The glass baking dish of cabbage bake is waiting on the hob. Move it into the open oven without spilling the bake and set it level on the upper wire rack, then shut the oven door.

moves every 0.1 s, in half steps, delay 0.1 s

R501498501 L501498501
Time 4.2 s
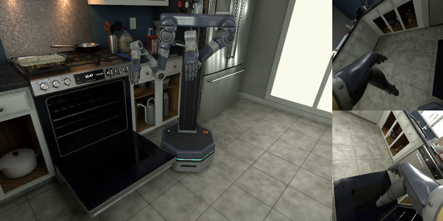C527 R456617594500600500498500400096t515488623i521606624m504606625r487607622l472604602e491623653 L536594551500600500502500600096t515512623i521394624m504394625r487393622l472396602e554596630

R501504501e500506500 L501504501
R503518503e500520500 L503518503e500520500
R503534503e500536500 L503536503e500536500
R501544501e503544500 L501544501e500544500
R501544501e503542500 L501544501e500544500
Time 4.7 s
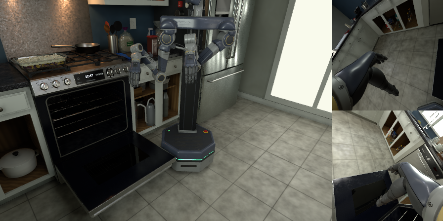C527 R456623594501600500498500400096t515488623i521606624m504606625r487607622l472604602e491627653 L536599551500600500502500600096t515512623i521394624m504394625r487393622l472396602e554600630

R501534501e493540501 L501534501e499538499
R501518501e492524500 L503518503e497522497
Re496508501
hold
hold
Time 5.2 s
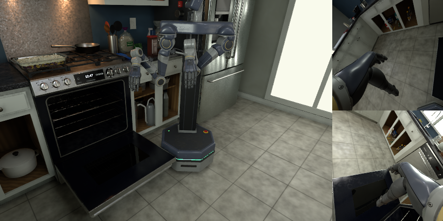C527 R456629594500600500498500400096t515488623i521606624m504606625r487607622l472604602e490635653 L536605551500600500502500600096t515512623i521394624m504394625r487393622l472396602e554608630

hold
R497496503499502501500t500501500i500499500m500499500r500499500 L504500499
R478480512496508504500t500509501i500491501m500491500r500491500l500493504e490500492 L520500487500494500500
R455462522491516508500t500511501i500487501m500488500r500488500l500491505e481496488 L542500472500488500500
R435446530488524514500t500515501i500486501m500488500r500488500l501491504e468492491 L557498462500484500500
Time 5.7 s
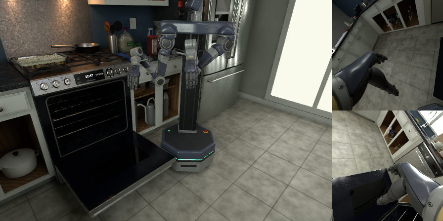C527 R452626595498600498493498400092t515493624i521599625m504601625r488601622l472601604e490634652 L538606549500600500499500600096t515512623i521394624m504394625r487393622l472396602e554608629

R419436536485530516500t500513500i500488500m500488500r500488500l501490504e455488501 L569498457499480501500
R413432538484532518500t500512500i500489500m500488500r500488500l500492503 L580500454499478501500
R409430540482532519500t500513500i500489500m500488500r500488500l500487502e450482499 L591500452500476500500
R409428540482532519500t500512500i500488500m500488500r500488500l500488500e452480495 L603498452500474500500
R410430538484532518500t500510500i500488500m500488500r500488500l500490499e452478501 L610498454500472500500
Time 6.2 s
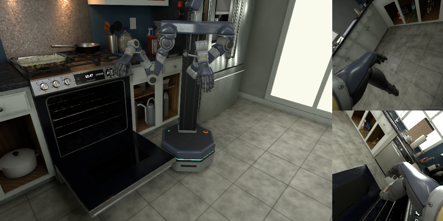C527 R428609604481597486468480408053t515513624i521580626m504582625r488582622l473583610e478631651 L559606536500600500479499598096t515512623i521394624m504394625r487393622l472396602e557606620

R409430540482534519500t500509500i500494500m500489500r500489500l500491499 L619500459500470500500
R409430540482534519500t500502500i500495500m500495500r500495500l500495500e459478491 L626500463499468499500
R409434540482534519500t500503500m500496500r500497500l500496500e462480485 L633498471499468499500
R406440539482534519500m500499500l500498500e469482493 L637500478500466500500
R403448542481536520500t501510498i500494499m500496499e481486491 L641500485500466500500
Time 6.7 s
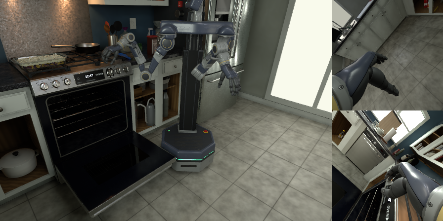C527 R402590614460589480446459427032t515522624i521569626m504570625r488570622l472572609e466624650 L593606526499600500452499588096t515512623i521394624m504394625r487393622l472396602e563604607

R399458543479538522500t500503499i500498499m500499499e491492476 L640498494499466499500
R395474545481540523500t499500500i500501500m499500500e501500475 L641498504499466499500
R392486544481540523500t499497501m500501501 L641500512500468500500
R390496546481540523500t500498501 L635500520500468500500e544490460
R390502546479540522500 L630500527499468499500e543490464
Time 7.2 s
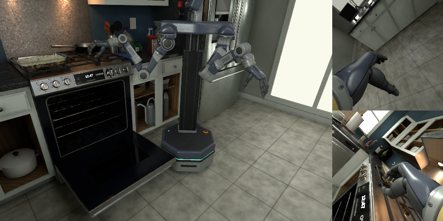C527 R372581626437576483435436458028t515525624i521568625m504569625r488569622l472571609e463622646 L631606526499600500427499568096t515512623i521394624m504394625r487393622l472396602e574602593

R389504544479540522500 L623500534499470499500
R390504543481538523500 L617500539500472500500
R396502540483534520500 L607500543500472500500
R406504537485530516500 L597500544500474500500
R426502529491518511500 L587500545499476499500
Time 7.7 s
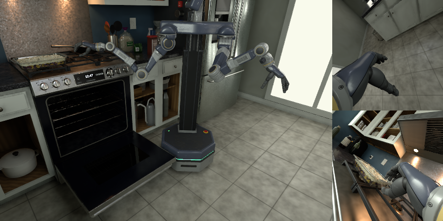C527 R341581638421561495440420493029t515525624i521569625m504568626r488569622l472571609e459620641 L662606535499600500411499546096t515512623i521394624m504394625r487393622l472396602e587599584

R448502520497508506500 L577500543499480499500e535492485
R471500516 L565500538500484500500
R488498505 L551498532500486500500
R499498501 L529500520
L510500508
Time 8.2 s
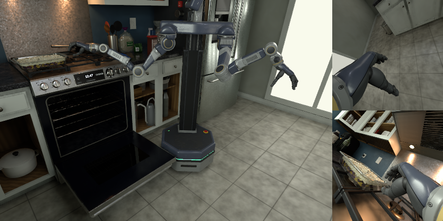C527 R331581642418558498442418499029t515525624i521569625m504568626r488569622l472571609e453614639 L680606545499600500405499530096t515512623i521394624m504394625r487393622l472396602e597598580

hold
L501500501
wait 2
R503496503 L503500503500498500500
R504496504 L504500504
hold
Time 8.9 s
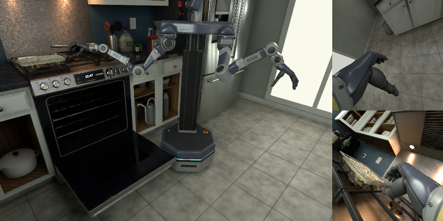C527 R331582642418558498442418499029t515525624i521569625m504568626r488569622l472571609e453614639 L680606546499600500405500530096t515512623i521394624m504394625r487393622l472396602e598598580

hold
hold
R487510504500498500500
R471522507500496500500
R461524508500496500500 L501500501
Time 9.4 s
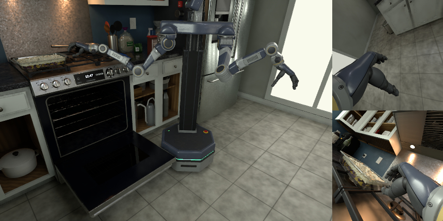C527 R329583643418558497442418498029t515525624i521569625m504568626r488569622l472571609e453614640 L680606546499600500405500530096t515512623i521394624m504394625r487393622l472396602e598598580

R459520505499496501500
R462508502
R469502504
R483498502
R497498503
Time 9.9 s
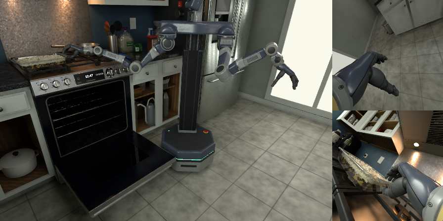C527 R319587643418557495443418497029t515525624i521569625m504568626r488569622l472571609e448608645 L680606546499600500405500530096t515512623i521394624m504394625r487393622l472396602e598598580

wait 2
Rt500505500i500496500m500495500r500495500l500496500
Ri500495500m500494500l500495500
Rt500505500i500495500m500494500r500495500l500495500
Rt500505500i500494500m500494500r500495500l500495500
Rt500504500i500495500m500494500r500495500l500495500
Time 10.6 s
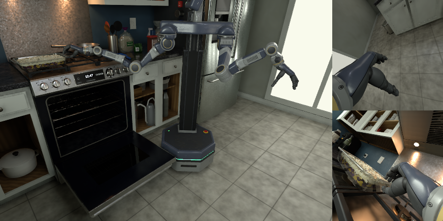C527 R318587643418557495443418497019t515530625i521564626m504563626r488564622l472567609e447607646 L680606546499600500405500530096t515512623i521394624m504394625r487393622l472396602e598598580

Rt500505500i500494500m500494500r500494500l500495500
Rt500500499i500494500m500494500r500494500l500495500
Ri500494500m500499499r500494500l500495500
Ri500493500r500494500l500495500
Rt501514496i500494497m500495497r500494500l500493500
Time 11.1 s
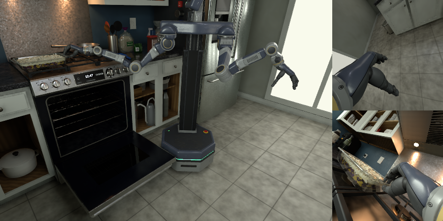C527 R319587643418557495443418497011t515531624i521556626m504557627r488556622l472559609e447607646 L680606546499600500405500530096t515512623i521394624m504394625r487393622l472396602e598598580

Rt503527491i499488494m500491497
R501500501501500499500t504536485i498483491m501489496
R503500503i498484492l501499500
R510500505m501488495
R521498508t505533485i502485493m500487494
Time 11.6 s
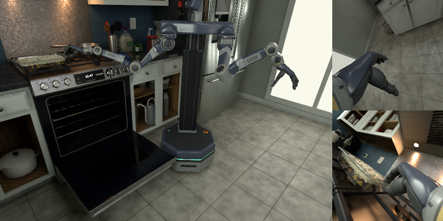C527 R319587643418557496443418497007t514534624i518554625m504557626r488550622l472552609e447608646 L680606546499600500405500530096t515512623i521394624m504394625r487393622l472396602e598598580

R538498515499500499500t505532485m500486493
R553498519
R567498526
R574498528
R579498531
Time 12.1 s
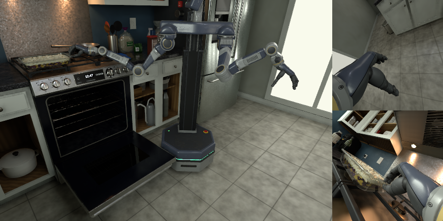C527 R329587646417556496444417496006t515535624i519555625m503557626r488550622l473552609e454615646 L680606546500600500405500530096t515512623i521394624m504394625r487393622l472396602e598598580

R584498529
R586498530
R586498530
R586498530t502531485
R586498530e548524497
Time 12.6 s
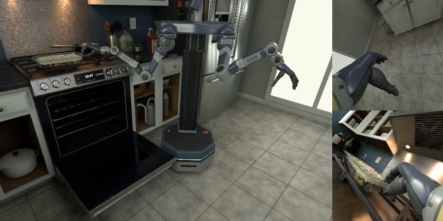C527 R350587652417556496444417496006t516535624i519555625m503557626r488550622l473552609e468626648 L680606546500600500405500530096t515512623i521394624m504394625r487393622l472396602e598598580

R585498531e548522494
R585498528e547520492
R582498528e544518492
R581498526e543516496
R571498525e538512500
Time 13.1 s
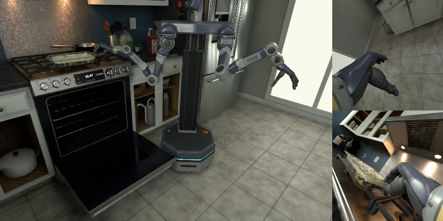C527 R371587659417556496444417497006t516535624i519554625m503557626r488550622l473552609e482632646 L680606546500600500405500530096t515512623i521394624m504394625r487393622l472396602e598598580

R560498521t501531485i501485494m502486493e530508497
R546498515e522504494
R534498510e512502495
R518498505t499532485i498487494
hold
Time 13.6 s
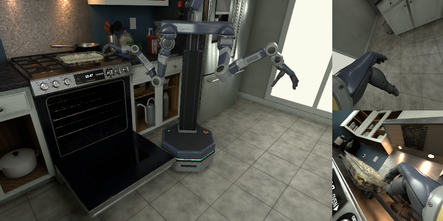C527 R385587663418556496444417497006t517534624i522554625m505557625r488550622l473552609e490635645 L680606546500600500405500530096t515512623i521394624m504394625r487393622l472396602e598598580

hold
hold
R504498504t499524490i500490496m500489495
R505498506t500509498i500497499m500496499
R507498505t500499500i500501500m500501500r500501500l500501500
R511498503t500498500i499502500m500502500r500503500l500503500
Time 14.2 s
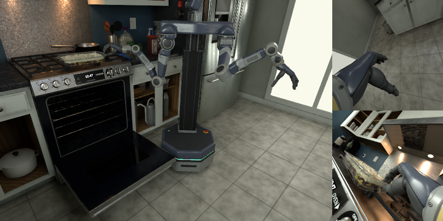C527 R386587663418557496443418497007t516534625i521554625m506557625r488550622l473552609e491635645 L680606546499600500405500530096t515512623i521394624m504394625r487393622l472396602e598598580

R529496506t500497500i500503500m500504500r500504500l500504500
R547492501504500499500t500496500i500503500m500505500r500505500l500505500
R552484483521506497500t500490500i500512500m500512500r500515500l500518500
R544478462540512493500t499484499i500518500m499518500r500525500l500519501
R525482447556518490500t499478499i500524500m499522500r500528500l499525501
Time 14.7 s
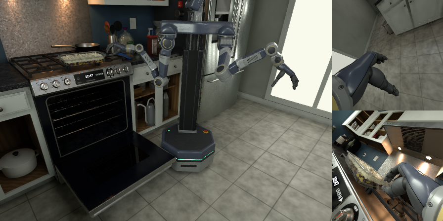C527 R395585662419558501442419492019t516528625i521561625m506563625r487557622l472560609e495636645 L680606546499600500405500530096t515512623i521394624m504394625r487393622l472396602e598598580

R506486438567520488500t499475500i500527500m499523500r500529499l498524498
R497488435573522485500t500475500i500525501m499526500r500522500l500521495
R495492435576522482500t500481499i500521499m499522500r500519500l502515494
R492494437577520478500t500489498r500511500l501512494
R490496441578520475500i500505498m500505499r500508499
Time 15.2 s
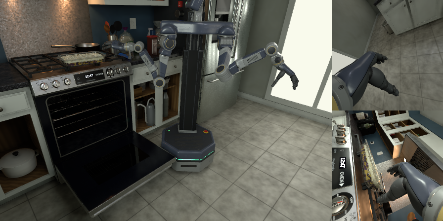C527 R398581647430551550429443460094t515493624i521601626m504601626r487599622l472596606e490635641 L680606546499600500405500530096t515512623i521394624m504394625r487393622l472396602e598598580

R490498444576518471500t500498499
R487500447574516465500l500501500
R482504451571514462500
R479508457571512459500
R478512461569510457500l500501500e459472475
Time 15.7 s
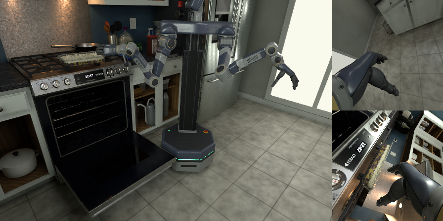C527 R395580632452518586413501451096t515488623i521602625m504606625r487606621l472604602e477629630 L680606546499600500405500530096t515512623i521394624m504394625r487393622l472396602e598598580

R476514462566510454500
R473516468563510451500
R472518469562508446500
R472518472559504443500
R470520476557504440500
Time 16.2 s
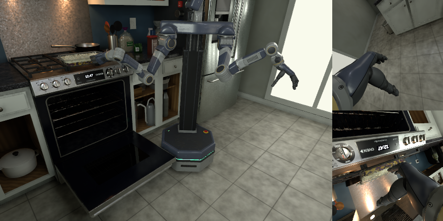C527 R388583622460481589425563480096t515488623i521602625m504606625r487606621l472603603e467620623 L680606546499600500405500530096t515512623i521394624m504394625r487393622l472396602e598598580

R470520479552504442500
R471518480547502441500
R475516485539500448500
R481512491530500459500
R489506494517500477500
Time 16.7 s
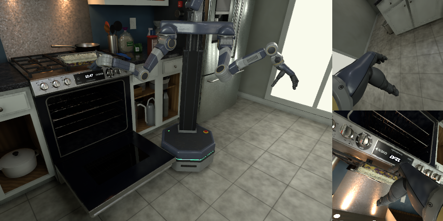C527 R379588615447465577469593520096t515488623i521602625m504606625r487606621l472603603e460612616 L680606546499600500405500530096t515512623i521394624m504394625r487393622l472396602e598598580

hold
R501498501499500499500
hold
hold
Rt500503502i501507498m500509499r499509497l498505497
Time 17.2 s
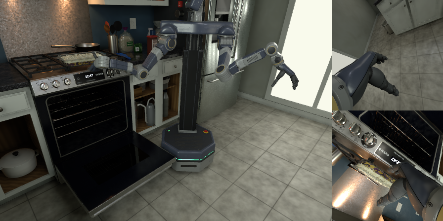C527 R377589614443466575480594527096t515488623i521602625m504606625r487606621l472603603e458609615 L680606546499600500405500530096t515512623i521394624m504394625r487393622l472396602e598598580

Ri501506498m500510498r499511496l497504498
Ri501506498m500510498l497504498
Ri501506497m500507498r500504498l498504497
Ri501507497m500504499l498504497
Ri501506497m500502500r500501500
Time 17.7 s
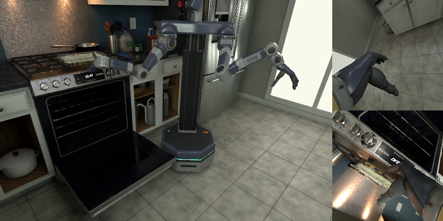C527 R377589614443466575479594527096t515491624i522608623m504618623r486617617l469608600e458609615 L680606546499600500405500530096t515512623i521394624m504394625r487393622l472396602e598598580

Ri500506497l499504497
Ri500506497l499504497
Rl499504497
Rl499504497
Ri501506497l499504497
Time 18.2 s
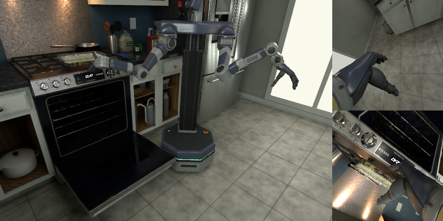C527 R377589614443466575479594527096t515491624i522613621m504620623r486618617l467612597e458609615 L680606546499600500405500530096t515512623i521394624m504394625r487393622l472396602e598598580

Rl499504497
R500498506i501506497
R489498521i500504497
R476500538
R464500552
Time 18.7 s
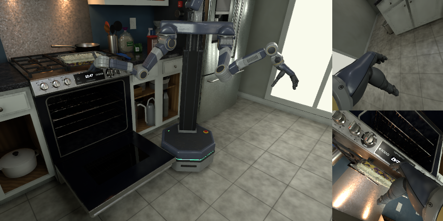C527 R376589615443466575479594527096t515491624i523619618m504620623r486618617l466617593e458609616 L680606546499600500405500530096t515512623i521394624m504394625r487393622l472396602e598598580

R459500559i500504498
R459500559
R462500553
R470498544i500501499
R479498533
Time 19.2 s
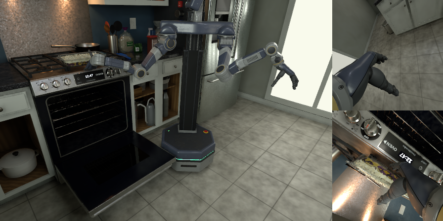C527 R365589630443466575479594527096t515491624i523621617m504620623r486618617l466617593e454609622 L680606546499600500405500530096t515512623i521394624m504394625r487393622l472396602e598598580

R489496518
R498492507i500503498
hold
Ri501506497
hold
